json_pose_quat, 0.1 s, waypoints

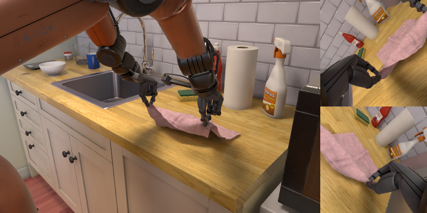R 639 34 83, -6 -1 -100, 95 30 -6, 0, tips 13 33 104, 14 46 104, 6 38 53, -8 36 47. L 575 227 93, 5 1 -100, -98 -18 -5, 0, tips 13 -33 103, 14 -46 103, 6 -37 55, -9 -35 48. Camera 179 -418 385, 52 77 -37, 82 -57 -2
{"right": {"position": [0.639, 0.034, 0.083], "rotation": [0.021, -0.591, -0.806, 0.023], "gripper": 0.000, "thumb": [0.013, 0.033, 0.104], "index": [0.014, 0.046, 0.104], "middle": [0.006, 0.038, 0.053], "ring": [-0.008, 0.036, 0.047]}, "left": {"position": [0.575, 0.227, 0.093], "rotation": [0.019, -0.768, 0.640, -0.014], "gripper": 0.000, "thumb": [0.013, -0.033, 0.103], "index": [0.014, -0.046, 0.103], "middle": [0.006, -0.037, 0.055], "ring": [-0.009, -0.035, 0.048]}}

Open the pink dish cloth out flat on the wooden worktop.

{"right": {"position": [0.628, 0.032, 0.075], "rotation": [0.034, -0.589, -0.807, 0.044], "thumb": [0.013, 0.038, 0.101], "index": [0.014, 0.041, 0.102], "middle": [0.005, 0.038, 0.053]}, "left": {"position": [0.561, 0.224, 0.081], "rotation": [0.005, -0.768, 0.640, -0.007], "thumb": [0.013, -0.034, 0.102], "middle": [0.006, -0.037, 0.054], "ring": [-0.009, -0.035, 0.049]}}
